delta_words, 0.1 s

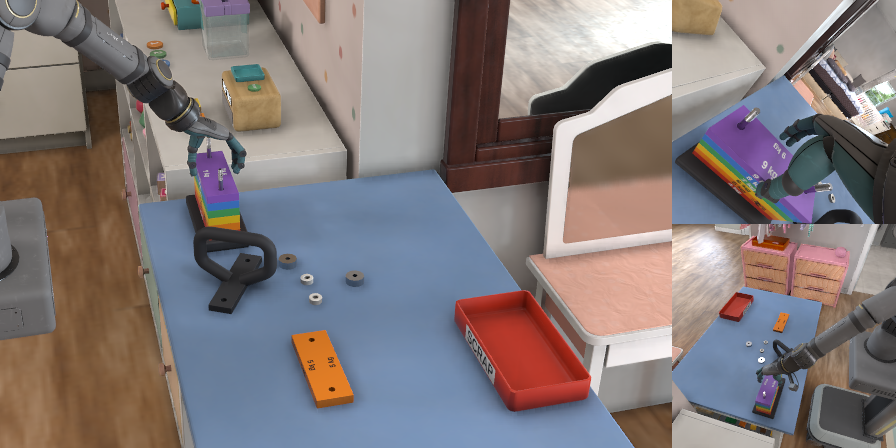R -203 960 1767, 0 100 0, 97 0 26, 63, tips 12 2 105, 20 77 105, 5 78 105. Base. Camera 1081, 1 52 85, 100 -2 0

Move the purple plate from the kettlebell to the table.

R left 1 down 12 open 1t500499500i500500500m500499500 B500500500
